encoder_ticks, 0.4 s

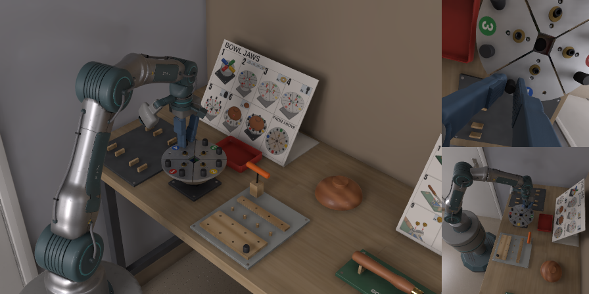R joints 23 26 90 0 65 -71, 551 -216 106, -3 2 -100, -74 67 3, 16. Torso joints 75. Base. Camera -977 -443 1202, 81 6 -59, 6 -100 -1
2306,2347,3076,2053,2787,1244,16,75,0,0,2048

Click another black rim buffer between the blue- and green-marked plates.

2306,2345,3081,2053,2782,1244,31,75,0,0,2048
